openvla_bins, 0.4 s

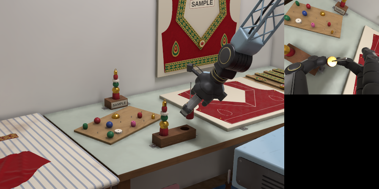R 164 50 1683, -47 60 65, 51 -42 75, 24, tips 0 -26 158, 30 100 174, 0 21 160, -30 97 175. Camera 696, 0 -94 -34

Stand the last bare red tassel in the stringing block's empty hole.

112 127 112 127 76 109 15 128 128 128 128 128 128 128 128 128 128 126 129
